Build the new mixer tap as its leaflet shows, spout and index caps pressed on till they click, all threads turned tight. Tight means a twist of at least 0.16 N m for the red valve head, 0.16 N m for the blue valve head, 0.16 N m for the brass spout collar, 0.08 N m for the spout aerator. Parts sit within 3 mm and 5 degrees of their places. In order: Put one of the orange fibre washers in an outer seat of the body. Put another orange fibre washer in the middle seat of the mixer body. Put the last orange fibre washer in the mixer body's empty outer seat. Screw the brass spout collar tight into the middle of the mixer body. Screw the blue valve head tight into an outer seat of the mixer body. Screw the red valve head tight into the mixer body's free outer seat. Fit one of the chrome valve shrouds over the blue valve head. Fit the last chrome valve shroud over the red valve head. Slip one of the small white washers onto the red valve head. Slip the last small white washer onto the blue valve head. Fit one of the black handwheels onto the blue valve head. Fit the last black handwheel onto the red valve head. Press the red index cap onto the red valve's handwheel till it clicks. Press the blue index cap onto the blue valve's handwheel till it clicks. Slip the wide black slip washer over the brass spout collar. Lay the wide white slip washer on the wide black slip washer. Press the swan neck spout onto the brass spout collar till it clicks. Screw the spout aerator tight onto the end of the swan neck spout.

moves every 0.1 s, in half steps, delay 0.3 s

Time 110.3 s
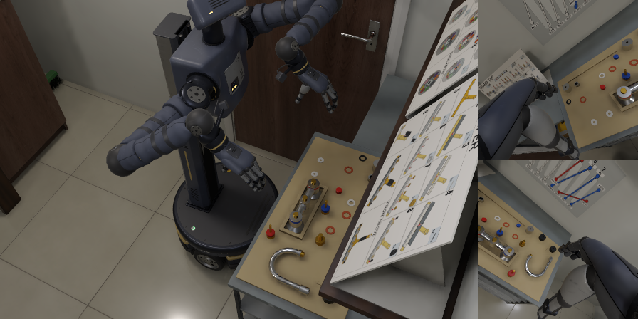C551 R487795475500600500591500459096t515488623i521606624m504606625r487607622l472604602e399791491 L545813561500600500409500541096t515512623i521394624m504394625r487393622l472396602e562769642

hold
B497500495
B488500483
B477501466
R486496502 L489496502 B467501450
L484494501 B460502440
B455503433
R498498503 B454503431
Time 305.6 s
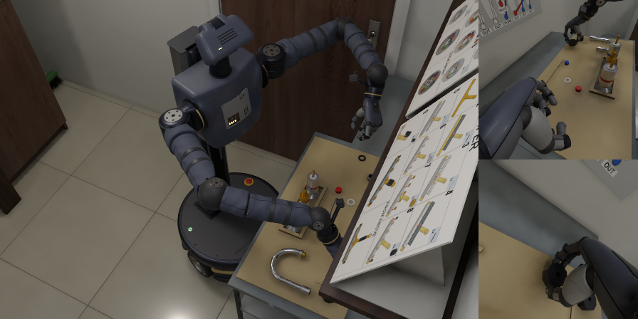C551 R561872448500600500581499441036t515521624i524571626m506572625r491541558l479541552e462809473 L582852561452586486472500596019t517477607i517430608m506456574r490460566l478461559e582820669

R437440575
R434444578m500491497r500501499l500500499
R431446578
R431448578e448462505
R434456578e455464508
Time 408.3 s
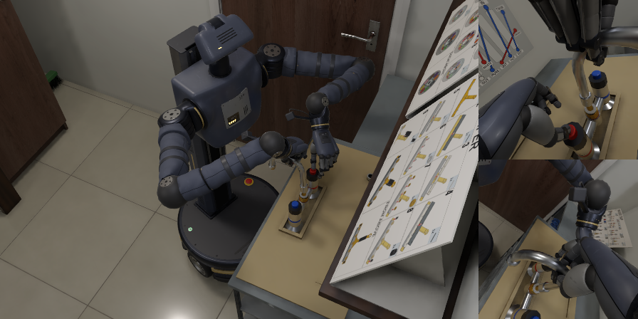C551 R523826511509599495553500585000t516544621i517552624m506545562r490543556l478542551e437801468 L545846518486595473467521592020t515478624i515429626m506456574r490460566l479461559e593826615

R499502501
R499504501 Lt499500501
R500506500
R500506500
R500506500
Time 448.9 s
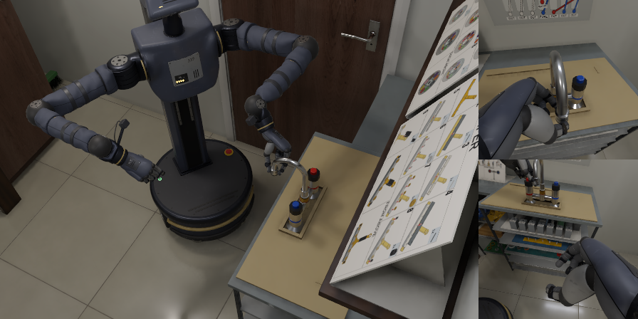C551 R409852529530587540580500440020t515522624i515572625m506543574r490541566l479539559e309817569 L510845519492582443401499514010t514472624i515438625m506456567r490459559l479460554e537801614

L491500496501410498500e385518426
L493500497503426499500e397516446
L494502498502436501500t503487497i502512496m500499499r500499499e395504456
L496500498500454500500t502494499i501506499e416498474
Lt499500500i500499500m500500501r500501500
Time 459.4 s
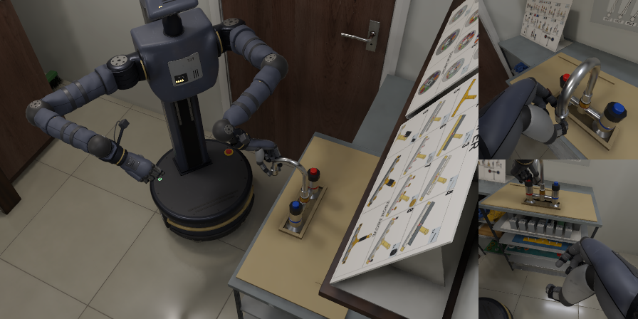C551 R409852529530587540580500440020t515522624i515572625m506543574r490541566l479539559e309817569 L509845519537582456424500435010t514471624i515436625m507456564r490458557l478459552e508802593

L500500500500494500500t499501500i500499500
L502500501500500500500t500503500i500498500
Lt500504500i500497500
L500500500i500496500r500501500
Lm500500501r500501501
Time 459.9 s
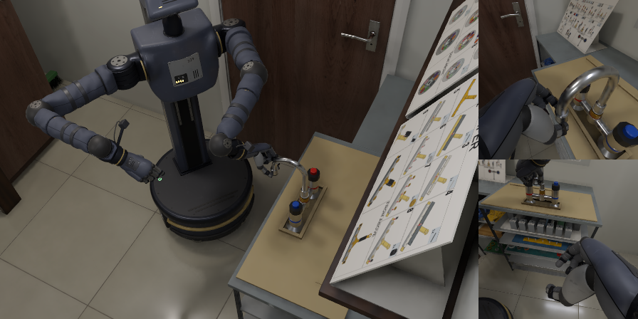C551 R409851529530587540580500440020t515522624i515572625m506543574r490541566l479539559e309817569 L509845519546582466441500419013t513473624i515435626m507456564r490458557l478459552e496802589

Lt501501500i500498500m500500505r500500503l500500502
L501500503500512500500m500500506r500501504l501503503
L503500503500536500500i500499500m500500506l501502504e564488522
L507498505500556500500m500500502r500502504l501501502
L510498506500566500500m499500502l501500502
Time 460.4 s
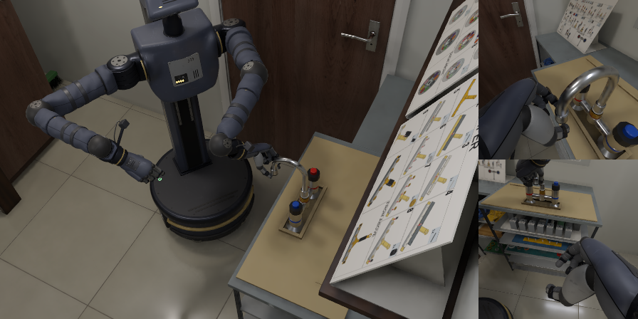C551 R409852529530587540580500440020t515522624i515572625m506543574r490541566l479539559e309817569 L509845519545582465438500421017t514476624i515431626m507457568r490459560l478459554e498801589

L511498505500580500500m499500502r500500502e602466566
L509500504502596501500r500500502l500500502e611472583
L509502504502602501500m500500502r500500502l500500502e614490595
L510502502501604503500m500500502r500500502e606504600
L512500498499604502500e592514601
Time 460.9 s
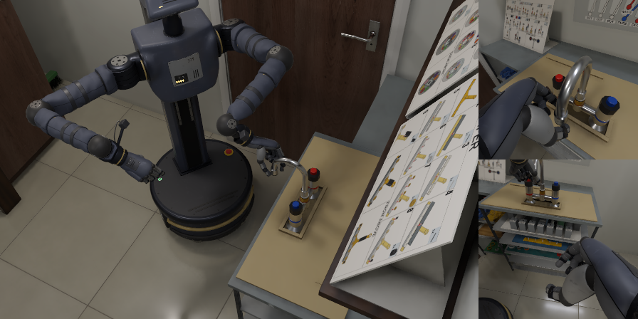C551 R409852529530587540580500440020t515522624i515572625m506543574r490541566l479539559e309817569 L510845519513582444402500478018t514476624i515430626m506457572r490460564l479461558e524795605

L510500496500600500500t501496501i500505500r500499501e572522588
L507500494500584500500e546518562
L505500493499570502500t501496500i500506500e527514539
L505500493499562502500t500494500i500506500e515512521
L505498493499542502500i500506500e508514508
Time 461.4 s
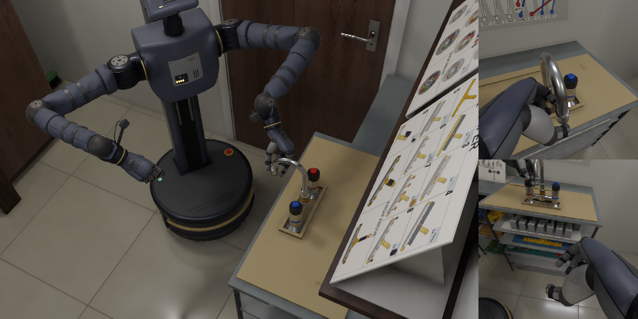C551 R409851529530587540580500440020t515522624i515572625m506543574r490541566l479539559e309817569 L511845519464582456423500564014t515474625i516433626m506457574r490460566l479461559e545798628

L503498497498518499500t500498499i500503499
Lt501492497i501507497m500500499r500500499l500500499
L500500500500498500500t501486496i502511496m500500497r500500497l501500497
L497500501502480501500t501484496i502514496e499502497
L496500505502456501500i502513496m500500497r500500497e499516491
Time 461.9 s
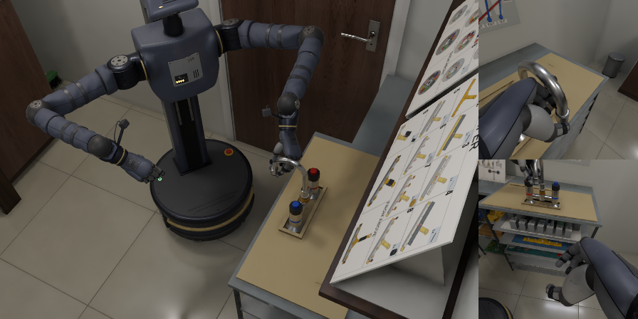C551 R409852529530587540580500440020t515522624i515572625m506543574r490541566l479539559e309817569 L511845518452582469447500585011t516472625i515436626m506457574r490460566l479461559e548800631

L496500505500442500500t501485496m500500497r500500497l501500498e494524478
L494500504500430500500t501486496m500500497l500500498
L491500505500412500500m500500497r500500497l500500498
L490500502500400500500m500500497r500500497l500500498
L488500502501394498500e410482400
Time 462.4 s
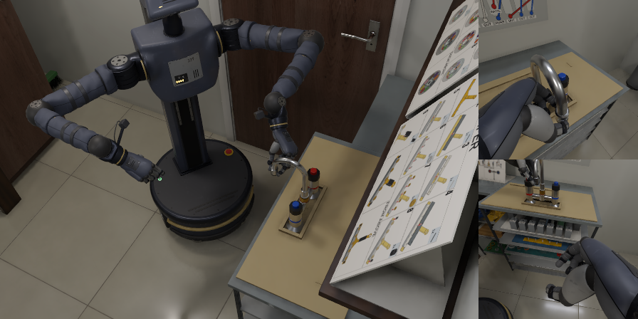C551 R409851529530587540580500440020t515522624i515572625m506543574r490541566l479539559e309817569 L511845519467582453418499557009t515471624i516437625m506457569r490460561l479461555e546803626

L489500500501394498500t502486496m500500497r500499497l500499498e389480398
L490500498501394498500e378494404
L491498496501402498500t503486496m500500497e379512417
L493500497502418501500e392520436
L494500498502432501500m500499498r499499499l500499499e397512451
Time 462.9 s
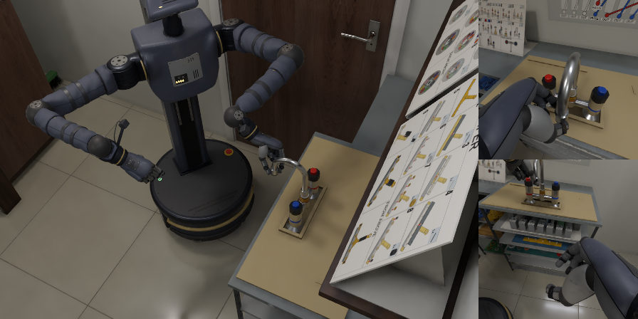C551 R409852529530587540580500440020t515522624i515572625m506543574r490541566l479539559e309817569 L510845519520582446406500465009t514471624i516437625m506456565r491459558l479460552e521800601

L494500498500444500500t502490497i501509497e399500462
L496498498498468499500t500497499i500503499m500500501r500499500l501500500
L500498500500496500500t499501500i500499500r501501501l500501501
L505500504502528501500t499503500i500498500
L507498505500554500500t499504500i500497500
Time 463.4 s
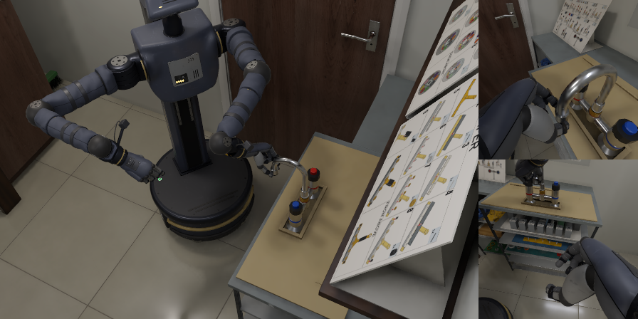C551 R408852529530587540580500440020t515522624i515572625m506543574r490541566l479539559e309817569 L509845519546582466441500419010t515471624i516436625m506456563r490458557l478459551e496802589

L508498506500566500500t500505500i500496500
L511500505499580502500i500496500m500501505r499500503l500500502
L512500503499594502500t501502500m500500506r499501504l501501505
L511500505500602500500m500500506
L509500504500604500500m500499505r500500505e606502598
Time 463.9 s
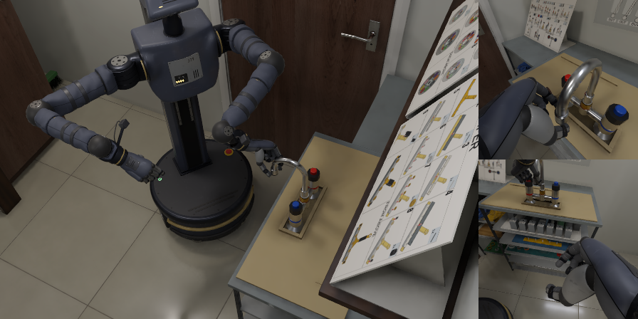C551 R409852529530587540580500440020t515522624i515572625m506543574r490541566l479539559e309817569 L510845519525582448410500457017t514476624i516431625m506457565r491460558l478460553e517796599

L509500499502604501500m500500502l500500503e593512599
L509500495502602501500t500497500i499503500m500500503r500499504l500500503e575522590
L507500494499588502500t500495500i499505500e550520566
L507500494499572502500r500500501e529510545
L505500493499564502500t500496500i500506500e516510524
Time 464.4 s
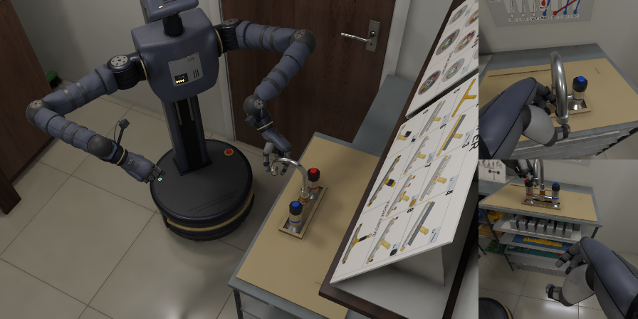C551 R409851529530587540580500440020t515522624i515572625m506543574r490541566l479539559e309817569 L511845519472583451413500549018t515476624i515430625m506457572r490460565l479461559e543797624

L505498493497548501500t500496500i500506500
L504498495498522499500t500496500i500501500
L501500498500506500500t501495499i501505499l500500499
L500500500500500500500t501489497i502509497m500500497r500500497l500500498
L499502502500484500500t501485495i502514495l501500497e499500497
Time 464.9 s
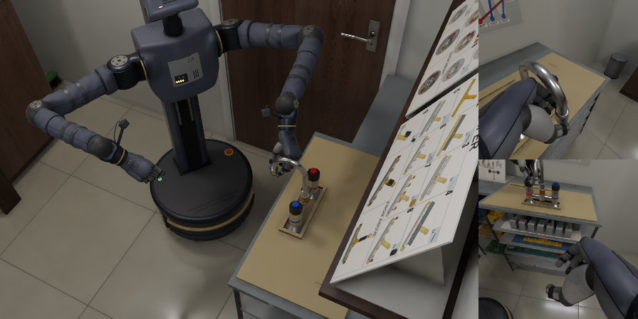C551 R409852529530587540580500440020t515522624i515572625m506543574r490541566l479539559e309817569 L511845518452582469447500585012t515473625i515436626m506457574r490460566l479461560e548800630

L497502503502460501500m500500497r500500497e499510493
L496500505500444500500t502484496i502514496m500500497r500500497l501499497e495522481
L494500504500432500500m500500497r500500497
L491500505500416500500m500500497l500500498
L490500504500402500500m500500497r500500497l500500498
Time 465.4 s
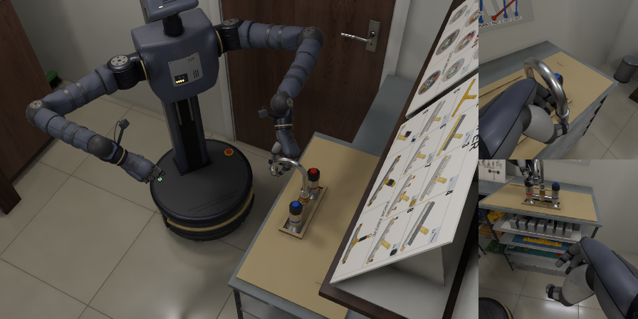C551 R409852529530587540580500440020t515522624i515572625m506543574r490541566l479539559e309817569 L511845519460582459428500569009t515471624i515437625m506456570r490460562l479461556e547802629

L488500502501396498500
L487500499501394498500m500500497r500499497l500499498e392484395
L489500495501394498500e377490399
L490500494501398498500m500500497l500499498e374510411
L491502496502414501500m500499498r499499499e388524430
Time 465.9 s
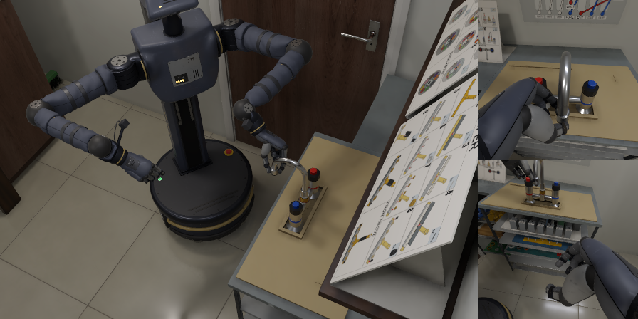C551 R409852529530587540580500440020t515522624i515572625m506543574r490541566l479539559e309817569 L510845519506582443401499488010t514471624i516437626m507456566r490460558l479460553e529800607

L493502497502430501500e396514448
L497502497502438501500t504488497i502512497l500499499e391502459
L499500497500462500500t501495499i500504499r501500500l500499500
Lt499500500i500499500m500501501l500500501
L502500501500498500500t499502500i499498500l500501501
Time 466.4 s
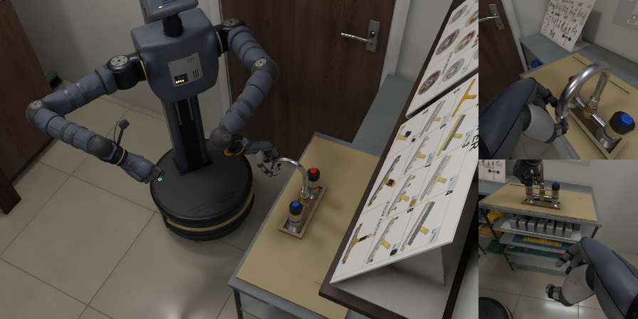C551 R409852529530587540580500440020t515522624i515572625m506543574r490541566l479539559e309817569 L509845519544582464437500423010t514471624i516437626m507455563r490458557l478459551e499802590

Lt500504500i500497500
Lt501504500i500496500
Lt501505500i500495500m500500504r499500503l501501502
Lt502503500m500500506r499501504l501501504
Lt501501500m500500506l500501503
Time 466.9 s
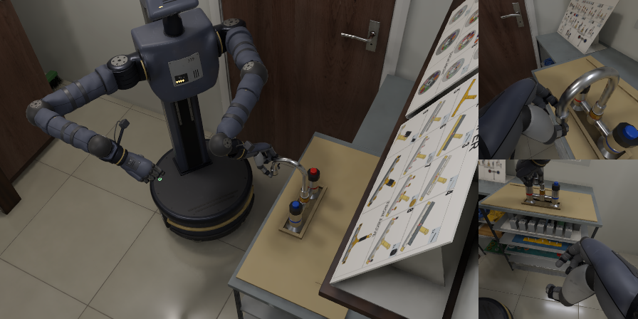C551 R409852529530587540580500440020t515522624i515572625m506543574r490541566l479539559e309817569 L509845519547582466441500419015t513475625i515433626m507456564r491459557l478459552e496802589

Lm500500506r500501506
L502500501500512500500i500501499m500500502l500500502
L506500502500536500500m500500502r500500504
L507498505500556500500m499500502r500500502
L508498508499566502500l500500502
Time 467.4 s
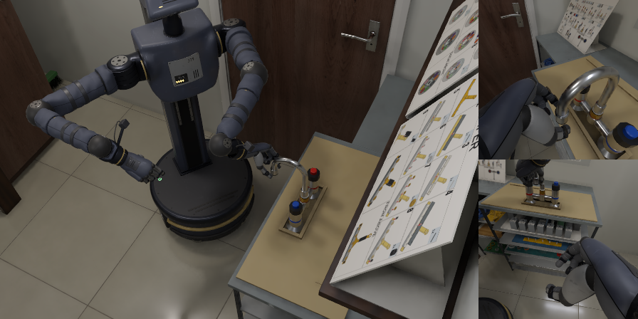C551 R409852529530587540580500440020t515522624i515572625m506543574r490541566l479539559e309817569 L509845519546582465439500421019t514477625i515429626m507457572r490460564l478461556e497802589

L510500506499582502500
L511500505500596500500
L510500502502602501500l501500501
L511500500502604501500e602502599
L510500498500604500500e590512600
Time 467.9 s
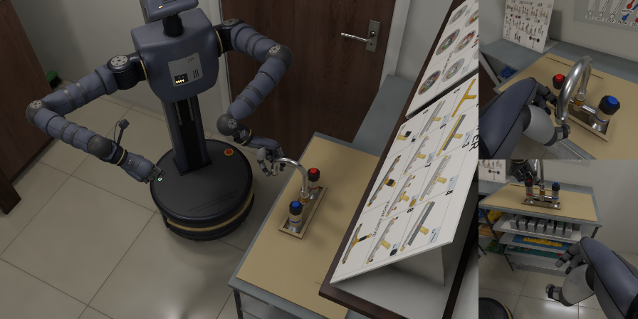C551 R409852529530587540580500440020t515522624i515572625m506543574r490541566l479539559e309817569 L510845519507582443401500488019t514477625i515430625m506457574r490460566l478460559e525795605

L508500497500600500500t501494500i500504500e571522586
L506502496500584500500e546516562
L507500494499570502500
L505500493499562502500t500495500i500504500
L505498493499542502500t500495500i500504500
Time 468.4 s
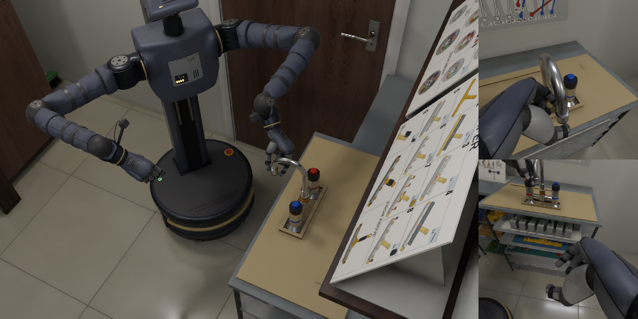C551 R409851529530587540580500440020t515522624i515572625m506543574r490541566l479539559e309817569 L511845519464582456423500564014t515473625i515432625m506457574r490460566l479461559e545798628

L504500495499518502500t499500500i500504500
Lt500497499i500501500
L500500500500498500500t500491497i500505498m500500499r500500499
L499502502501480498500t501485496i501510497m500500497r500500497l500500497
L498502506501456498500t501483495i502513496e496506490
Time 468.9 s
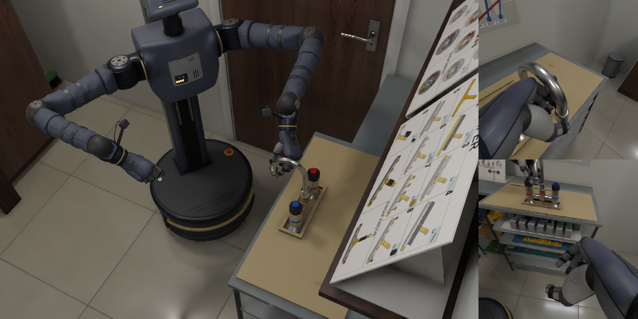C551 R409852529530587540580500440020t515522624i515572625m506543574r490541566l479540559e309817569 L511845518451582470447500585011t515472625i516435626m506457574r490460566l479461559e548801630

L496500505500440500500m500500497r500500497e494524478
L496500505500428500500m500500497r500500497l501499498
L494500504500412500500m500500497r500500497l501499498
L490500502500400500500m500500497r500500497l501499498
L491500501500396500500m500500497r500500497l500500498e410482400
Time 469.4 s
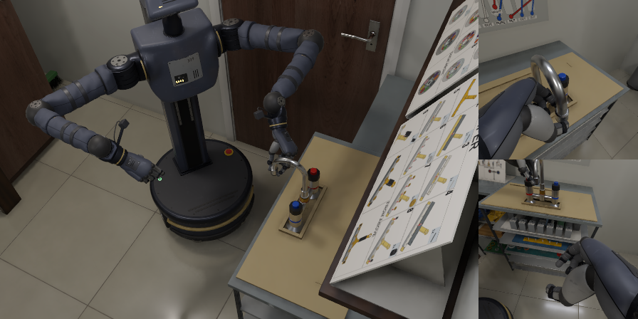C551 R409851529530587540580500440020t515522624i515572625m506543574r490541566l479540559e309817569 L510845519468582453417500556009t515470624i516436625m506457570r490460562l479460556e546803626

L491500501500394500500e389480398
L492500499501394498500m500500497r500499497l500500498e378494404
L491500496503402499500e377516414
L493500497502420501500e394522437
L496502498500432500500t503485496m500499498r499499499l500499499e399512452
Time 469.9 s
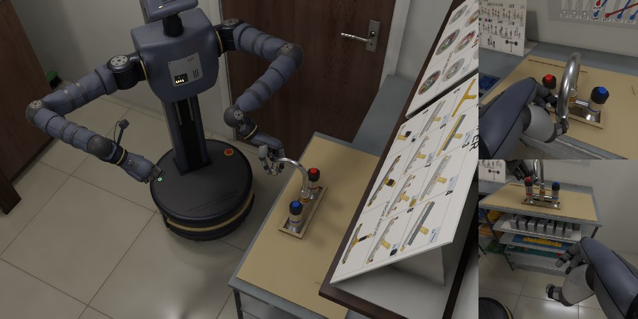C551 R409852529530587540580500440020t515522624i515572625m506543574r490541566l479539559e309817569 L510844519520582446406500465009t514470624i516436625m506457566r490460558l479460553e521799601

L498500499500442500500t503490497i501509497m500499499e399500462
L498498499500466500500t501497499i500502499m500500501r500499500l500500501
Lt500501500i500499500m500501501r501501500l500501501
Lt500502500i500498500
Lt500503500i500497500r500501500
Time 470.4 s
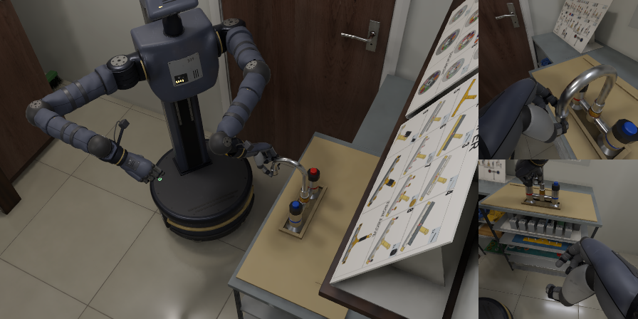C551 R408852529530587540580500440020t515522624i515572625m506543574r490541566l479539559e309817569 L509845518547582467442500419010t514470624i516435625m506456564r490459557l478459552e496802589

Lt500503500i500496500
Lt501503500i500498500
Li500499500m500500501r500500501
Lt501502500i500499500m500500505r500500503l501501503
Li499499500m500500506r500501504l501501504
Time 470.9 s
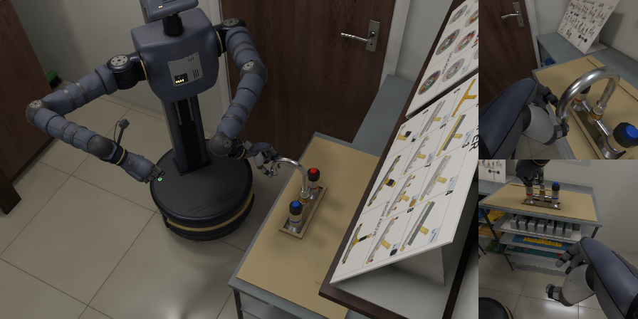C551 R409852529530587540580500440020t515522624i515572625m506543574r490541566l479539559e309817569 L509845519546582466442500419016t514475624i516431625m506457564r490460557l478460552e496802589

Lm500500506r500500506l500501503
Lm500500502
Lm500500502l500500502
L502500501500506500500m500500502r500500502
L504500502500528500500r500500502
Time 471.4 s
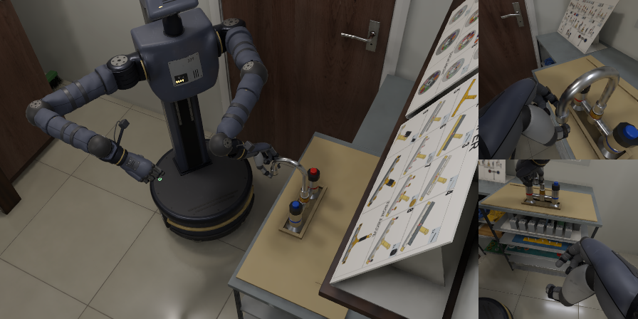C551 R409852529530587540580500440020t515522624i515572625m506543574r490541566l479539559e309817569 L509845519546582466441500419018t515476624i515430625m506457571r491460563l478461556e496802589

L507500505500550500500m500500502l500500502
L508498508500560500500m500499502
L508498506500570500500
L509498504500588500500
L512500503500606500500
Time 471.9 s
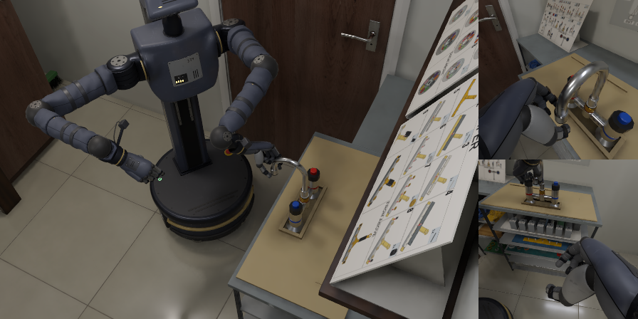C551 R409852529530587540580500440020t515522624i515572625m506543574r490541566l479539559e309817569 L510845519531582451415500447018t515476624i515430625m506457573r491460565l478461559e510797595

L513502501501614503500e620500608
L513500501501612503500t500495500i500504500e603514608
L509500499500598500500e577522591
L506502496500586500500i500504500e550520566
L505500493500572500500t500501500i500504500e529510545
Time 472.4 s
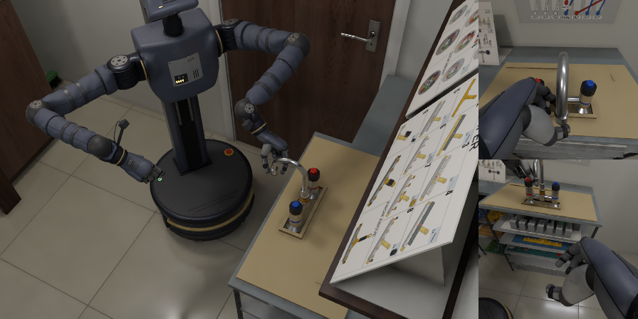C551 R409851529530587540580500440020t515522624i515572625m506543574r490541566l479539559e309817569 L511845519482582446405499531017t515476624i515430625m506457574r491460566l478461559e539795619

L505498493497542501500i500504500e513504521
L503498497497514501500i500505500
Li500505500
Lt500498500i500502500
L498500499500498500500t501490498i501509497m500500499r499500499l501500499
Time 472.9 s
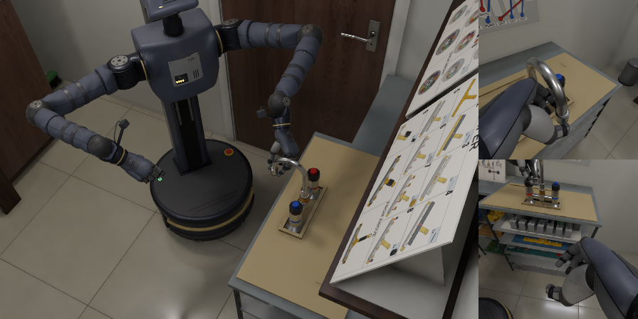C551 R409851529530587540580500440020t515522624i515572625m506543574r490541566l479539559e309817569 L511845519457582461433500574013t515474624i515436626m506456574r491460566l478461559e547798630

L497502501502486501500t502482495i503515494m500500497r500500497l501500497
L494502504502454501500t502480494i503519493e486498477
L491500505500426500500m500500497r500500497
L490498504500410500500t503481494i503519493m500500497r500500497l501500498e447480430
L490500504501406498500m500500497l501499498e427476415
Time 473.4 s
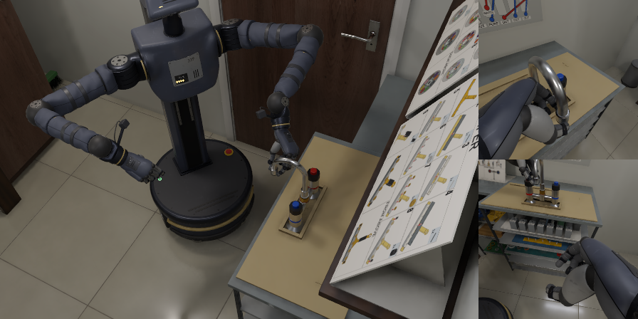C551 R409852529530587540580500440020t515522624i515572625m506543574r490541566l479539559e309817569 L511845519463582456422499563009t514471624i516438625m506456572r490460563l479461557e545798628

L490500502501406498500t506482495m500500497r500500497l500499498e412484409
L492500499501414498500t508483495i503520492m500500497r500500497l500500498e410496415
L494502498501446498500
L499502497t511483496m500500497r500499498l500499498
hold
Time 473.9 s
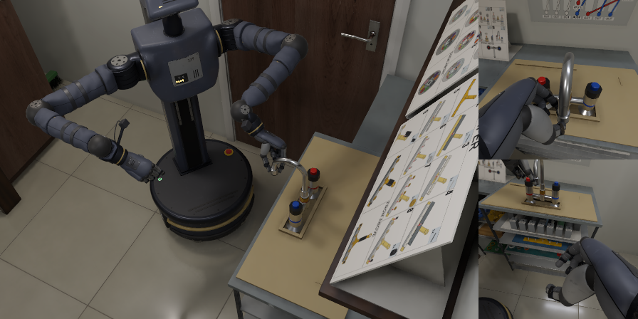C551 R409851529530587540580500440020t515522624i515572625m506543574r490541566l479539559e309817569 L510844519508582443401500486007t509469623i517438625m506456568r491460559l479460554e527794607

Lt512484496m500500497
L502502494500502500500t508488497i501513496m500500499
L503504493500516500500t500496499i500502500m500500501
L505502493500526500500t497501500i500498501l500501500
L507502494500520500500t498502499i501497500
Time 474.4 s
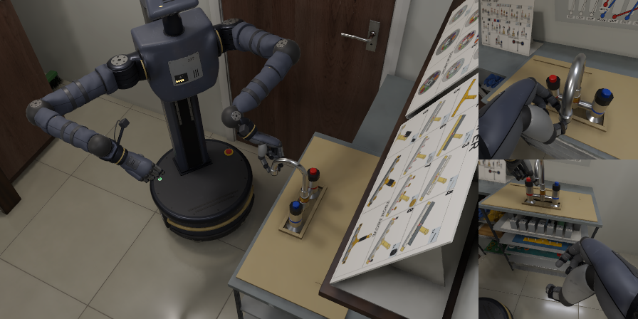C551 R409851529530587540580500440020t515522624i515572625m506543574r490541566l479540559e309817569 L510844520512582444402500479007t512470623i517440625m506456564r491459557l479459552e524794605

Lt499503500i501496500
Lt500503500i500494500m500500501r500501501l500500501
Lt503507501i499492500m500500504r500501504l501501502
Lt505507501i498494500m500500506l501501505
Lt505504501m500500506r500501503
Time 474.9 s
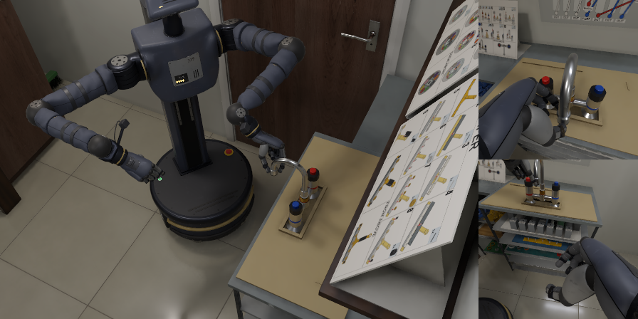C551 R409852529530587540580500440020t515522624i515572625m506543574r490541566l479539559e309817569 L510845519505582443400500492015t509474623i517433625m506456566r491460558l478460553e528794608

Lm500500505r499499504
L499500502l500500502
Lt501499500r500499504l500500502
Lr500500502
Ll500500501
